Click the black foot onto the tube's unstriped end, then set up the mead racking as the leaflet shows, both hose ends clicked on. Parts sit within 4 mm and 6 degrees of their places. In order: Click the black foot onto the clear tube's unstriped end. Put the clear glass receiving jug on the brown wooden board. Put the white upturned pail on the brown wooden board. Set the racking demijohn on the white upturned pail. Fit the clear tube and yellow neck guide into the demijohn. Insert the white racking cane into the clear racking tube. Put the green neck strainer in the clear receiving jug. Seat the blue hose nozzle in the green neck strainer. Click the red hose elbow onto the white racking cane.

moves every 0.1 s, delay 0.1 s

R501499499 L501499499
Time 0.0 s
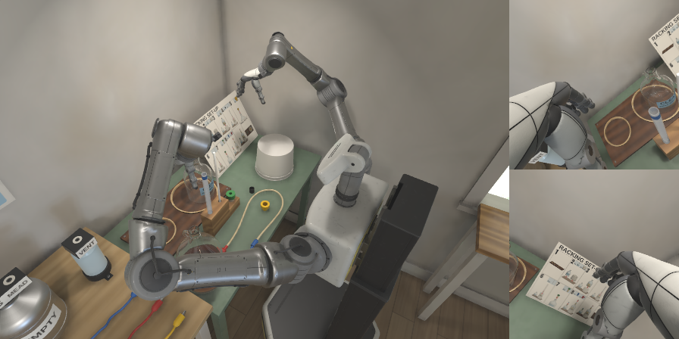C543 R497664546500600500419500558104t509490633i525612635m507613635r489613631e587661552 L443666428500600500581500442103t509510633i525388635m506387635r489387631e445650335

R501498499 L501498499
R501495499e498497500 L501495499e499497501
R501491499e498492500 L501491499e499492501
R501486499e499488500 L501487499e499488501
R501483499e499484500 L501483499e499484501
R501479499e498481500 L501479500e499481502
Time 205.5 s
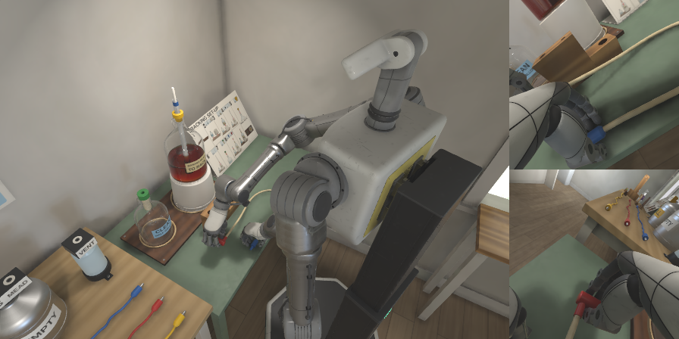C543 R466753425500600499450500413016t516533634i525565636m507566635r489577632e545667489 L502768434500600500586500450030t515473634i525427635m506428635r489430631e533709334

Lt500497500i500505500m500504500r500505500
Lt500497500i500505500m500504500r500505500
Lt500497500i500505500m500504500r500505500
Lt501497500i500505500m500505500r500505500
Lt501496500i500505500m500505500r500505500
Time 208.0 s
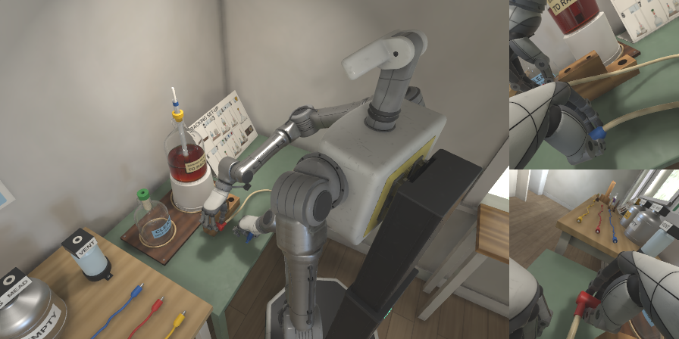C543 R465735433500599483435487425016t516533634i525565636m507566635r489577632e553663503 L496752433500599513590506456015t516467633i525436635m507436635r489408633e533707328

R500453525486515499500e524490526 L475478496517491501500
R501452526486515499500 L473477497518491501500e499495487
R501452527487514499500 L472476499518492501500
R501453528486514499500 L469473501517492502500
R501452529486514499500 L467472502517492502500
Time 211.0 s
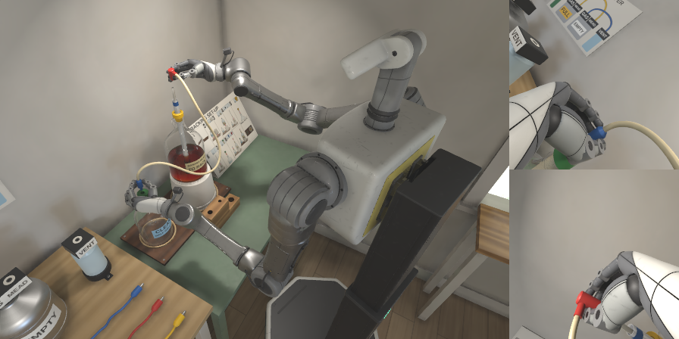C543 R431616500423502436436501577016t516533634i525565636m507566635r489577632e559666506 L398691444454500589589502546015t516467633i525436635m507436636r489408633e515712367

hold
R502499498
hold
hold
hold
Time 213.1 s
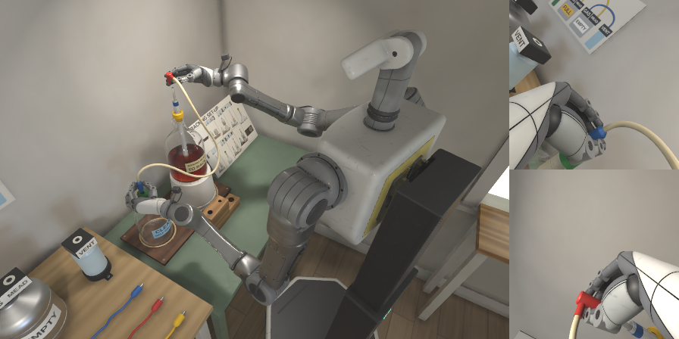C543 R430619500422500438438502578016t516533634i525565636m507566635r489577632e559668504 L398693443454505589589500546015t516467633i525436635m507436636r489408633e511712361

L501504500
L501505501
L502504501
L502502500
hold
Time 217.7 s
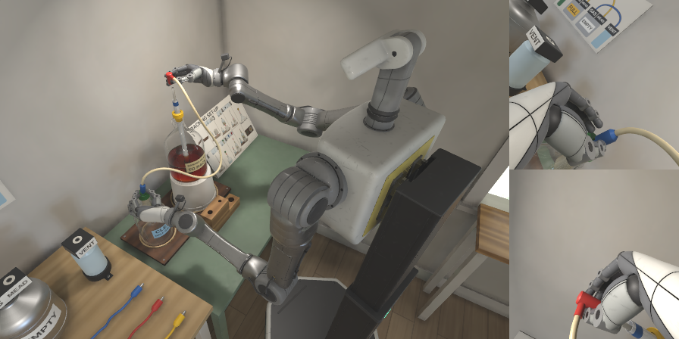C543 R430619500422500437437502578016t516533634i525565636m507566635r489577632e559668504 L401699438454505589589500546019t515469633i525435635m507433636r489402633e518713362

L509498485t498511500i500487500m500488499r500488499e506500488
Lt498511500i500487500m499488499r500489499e501500498
Lm499493500
Lt500502500
Lr499500499
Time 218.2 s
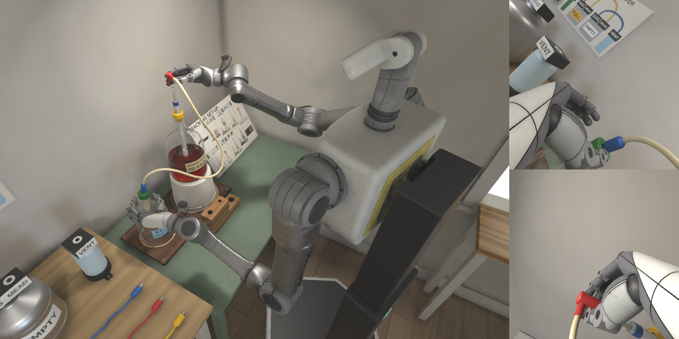C543 R430619500422500438438502578016t516533634i525565636m507566635r489577632e559668504 L404699433454505589589500546046t513482633i525419635m506418635r489388632e521713355

Lt500498500r499502499
hold
Lr500502500
L501498501499501501500r500502500
L500496503498504504500r500503500
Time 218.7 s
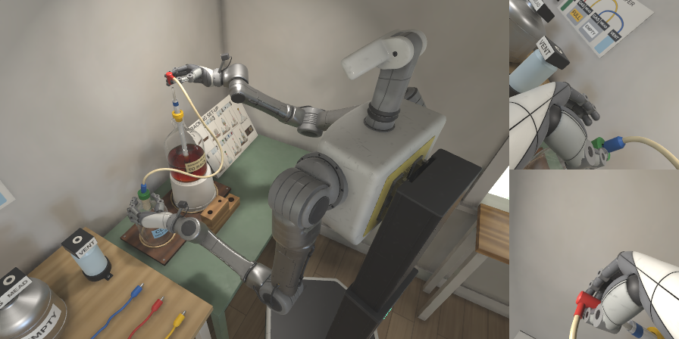C543 R430619500422500438438502578016t516533634i525565636m507566635r489577632e559668504 L404699433454505589589500546045t514480633i525419635m506418635r488390631e521713355

L499493506497507507500r500503500
L498491508495510510500r500503500
L497490510494511511500r500503500
L497490513494510510500r500503500
L497492516496508508500r500503500
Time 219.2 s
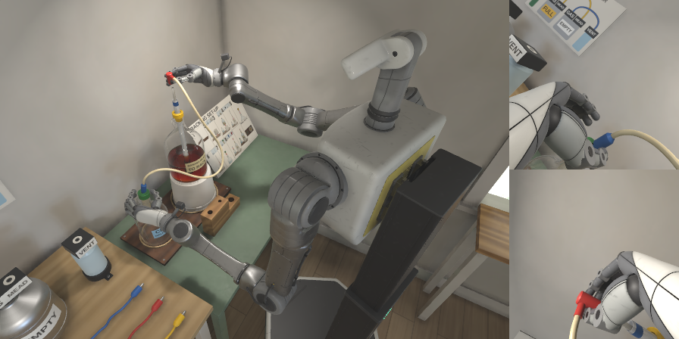C543 R430619500422500438438502578016t516533634i525565636m507566635r489577632e559668504 L402695437467506594593517531045t514480633i525418635m506418635r488395631e516713355

L496497517498504505500r500503500
L497498516
L500499509r500503500
hold
Lr500503500
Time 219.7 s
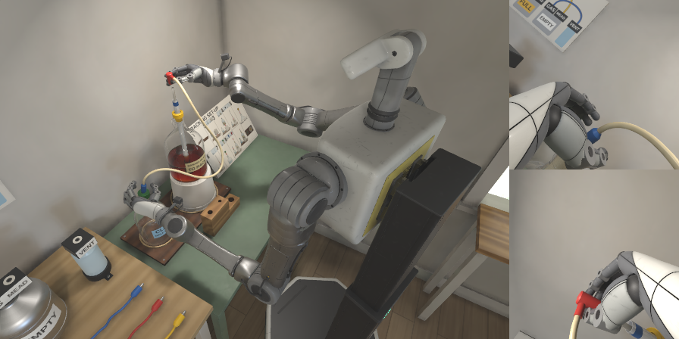C543 R430619500422500438438502578016t516533634i525565636m507566635r489577632e559668504 L401694445472507596594524526045t514480633i525418635m506418635r488399631e512712362

L501499499r500503500
Lr500503500
Lt502490501i500512500m500512500
Lt504474499i501515499m500516498
Lt505471497i500519496m500519494
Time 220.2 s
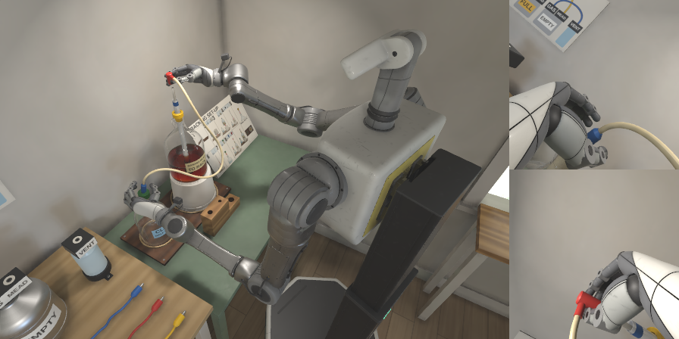C543 R430619500422500438438502578016t516533634i525565636m507566635r489577632e559668504 L401695444472507596594523526033t514475634i525425635m506424635r489403631e513712362

Lt504476495i498520493m500519491
Lt506470489i497519492m499519490
Lt508461484i496519491m499518490
Lt508461483i496519490m499518489
Lt508460482
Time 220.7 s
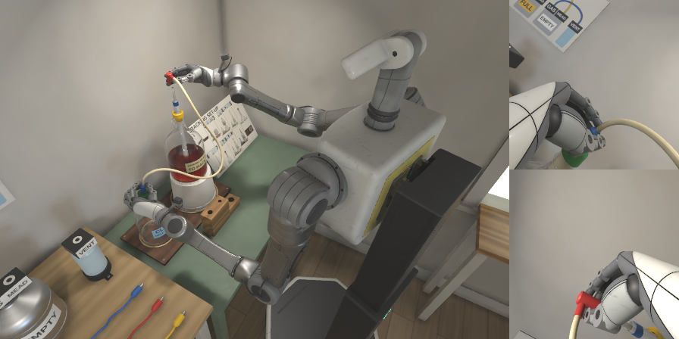C543 R430619500422500438438502578016t516533634i525565636m507566635r489577632e559668504 L401694444472507596594524526010t516461635i524437633m506433632r489403631e513712362

Lt508459481
Lm499517491
hold
hold
hold
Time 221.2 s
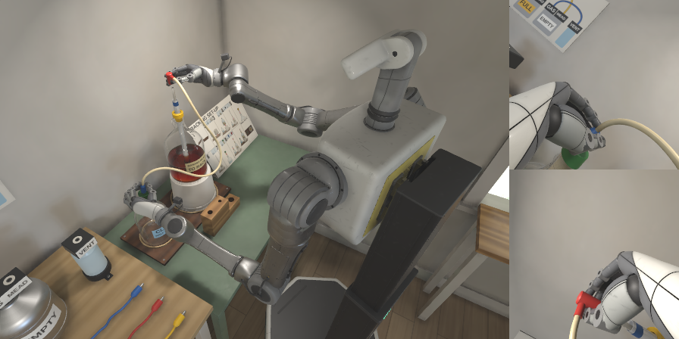C543 R430619500422500438438502578016t516533634i525565636m507566635r489577632e559668504 L401694444472507596594524526009t516462636i523438632m504434631r489403631e512712362

hold
hold
hold
hold
hold
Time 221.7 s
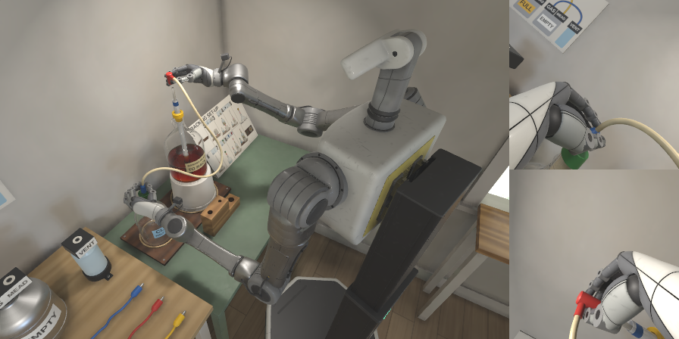C543 R430619500422500438438502578016t516533634i525565636m507566635r489577632e559668504 L401694444472507596594524526009t516461636i523438632m504434630r489403631e512712362

hold
hold
hold
hold
hold
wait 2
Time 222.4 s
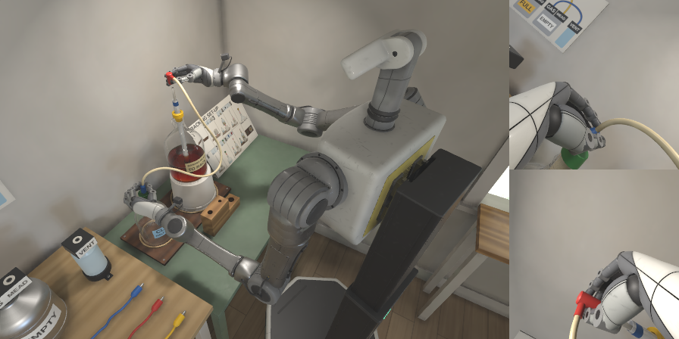C543 R430619500422500438438502578016t516533634i525565636m507566635r489577632e559668504 L401694444472507596594524526009t516461636i523438632m504434630r489403631e512712362

hold
hold
hold
hold
hold
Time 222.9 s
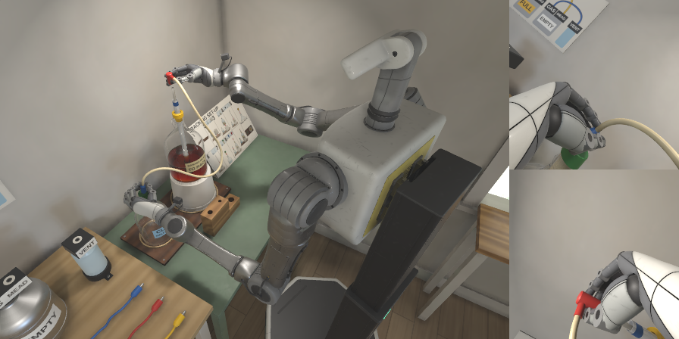C543 R430619500422500438438502578016t516533634i525565636m507566635r489577632e559668504 L401694444472507596594524526009t516461636i523438632m504435630r489403631e512712362

hold
hold
hold
hold
hold
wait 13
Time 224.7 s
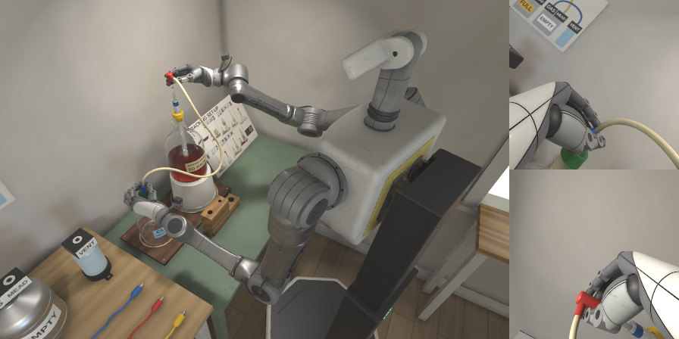C543 R430619500422500438438502578016t516533634i525565636m507566635r489577632e559668504 L401694444472507596594524526009t516461636i522438632m504435630r489403631e512712362

hold
hold
hold
hold
hold
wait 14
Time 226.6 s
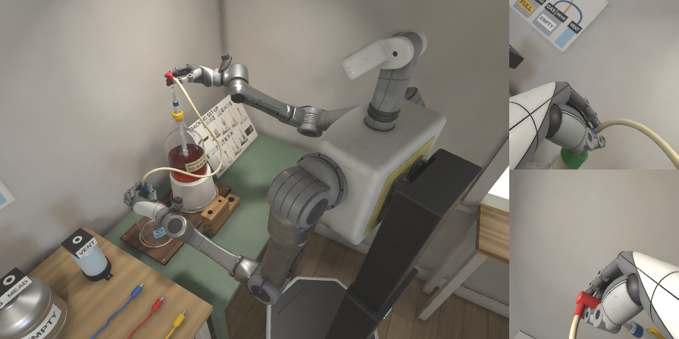C543 R430619500422500438438502578016t516533634i525565636m507566635r489577632e559668504 L401694444472507596594524526008t516461636i522438632m504435630r489403631e512712362

hold
hold
hold
hold
hold
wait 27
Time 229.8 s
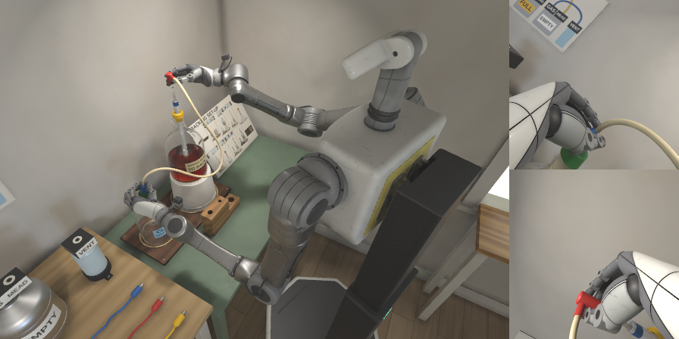C543 R430619500422500438438502578016t516534634i525565636m507566635r489577632e559668504 L401694444472507596594524526008t516461636i522438631m504435630r489403631e512712362

hold
hold
hold
hold
hold
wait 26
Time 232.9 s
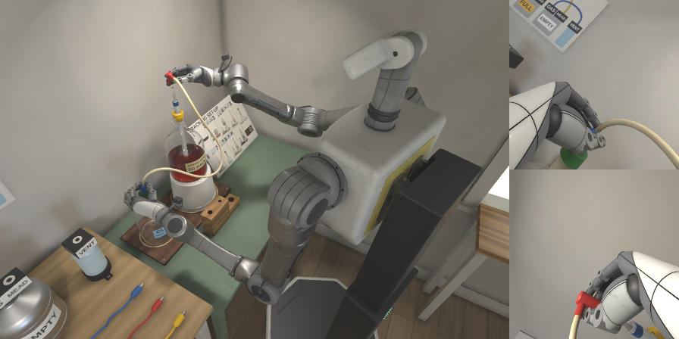C543 R430619500422500438438502578016t516534634i525565636m507566635r489577632e559668504 L401694444472507596594524526008t516461636i522438631m504435630r489403631e512712362

hold
hold
hold
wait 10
L498498500499500497500
L497498500498500494500
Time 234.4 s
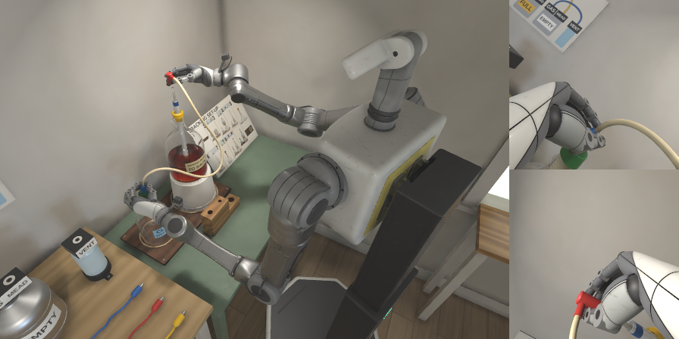C543 R430619500422500438438502578016t516534634i525565636m507566635r489577632e559668504 L401694445472507596594523526008t516461636i522439631m504435630r488403631e512712362

L496498499497500492500e455485448
L496498499496500491500e455481454
L496498499496500491500e461481467
L498499500497500493500
L499499500498501496500
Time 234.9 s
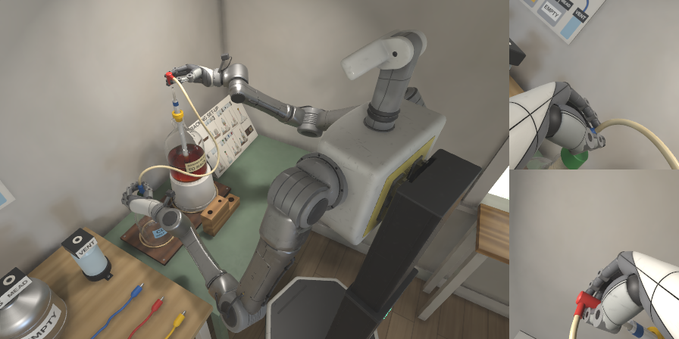C543 R430619499422500438438502578016t516534634i525565636m507566635r489577632e559668504 L398694444473516595596510525008t516461636i522439631m504435630r488403631e493705340

hold
L500499499499500500500
hold
hold
L501503500500500500500
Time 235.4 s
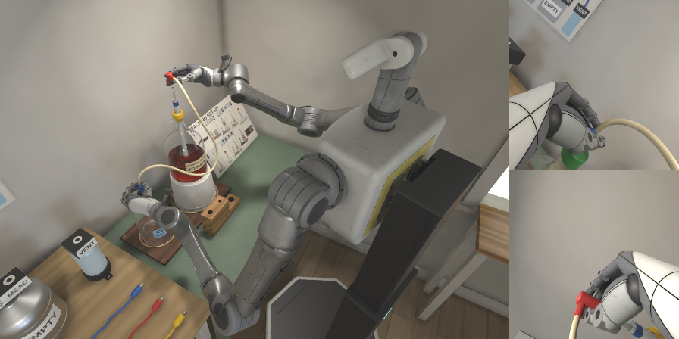C543 R430619500422500438438502578016t516534634i525565636m507566635r489577632e559668504 L398694444474518595597508525008t516461636i522439631m504435630r488403631e489703337

L501506501501500499500
L501509500
L501512500
L501514499
L500512499
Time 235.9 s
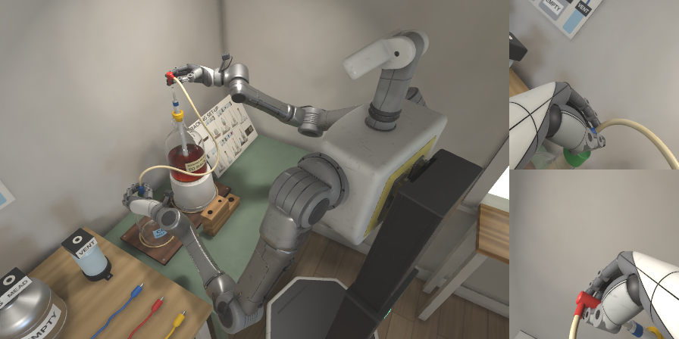C543 R430619499422500438438502578016t516534634i525565636m507566635r489577632e559668504 L398696445474517595597507525008t516461636i523439631m504435630r488403631e491704339

L500513499
hold
hold
hold
hold
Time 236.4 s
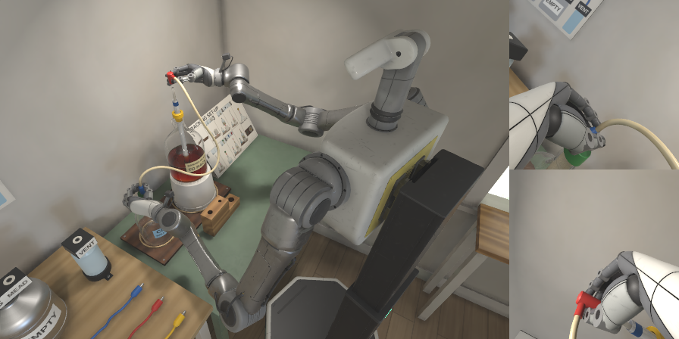C543 R430619500422500437438502578016t516534634i525565636m507566635r489577632e559668504 L398696445474517595597508524008t516461636i523438631m504435630r488403631e492705340

hold
L499511500
L499504500
L499496499
L499489500
L501483499
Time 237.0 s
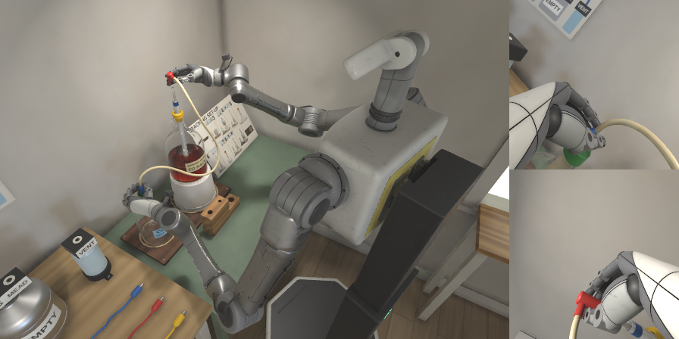C543 R430619500422500438438502578016t516534634i525565636m507566635r489577632e559668505 L398695445474518595597507525008t516461636i523439631m504435630r488403631e490704338

L503485499
hold
L502497500
hold
hold
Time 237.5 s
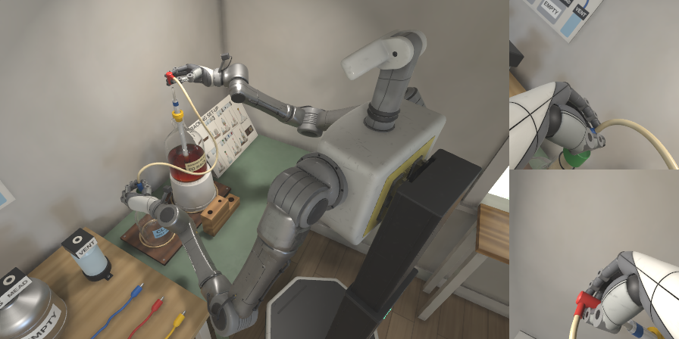C543 R430619500422500438438502578016t516534634i525565636m507566635r489577632e559668505 L398691445474518595597507525007t516461636i522439631m504435630r488403631e488702336

hold
hold
hold
L501504500
L501509500
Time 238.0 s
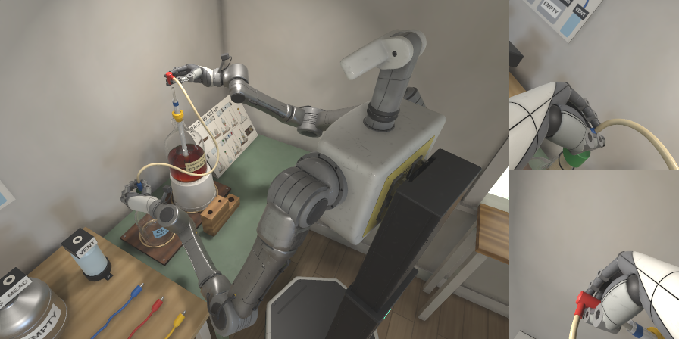C543 R430619500422500438438502578016t516534634i525565636m507566635r489577632e559668505 L398691445474518595597507525008t516461636i522439631m504435630r488403631e488702336

L502510500
L502508499
L501505499
hold
hold
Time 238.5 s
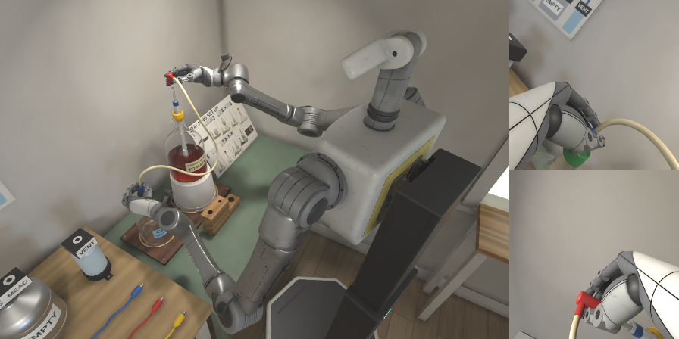C543 R430619500422500438438502578016t516534634i525565636m507566635r489577632e559668505 L398695445474518595597507525007t516461636i522439631m504435630r488403631e491704339

hold
hold
hold
hold
hold
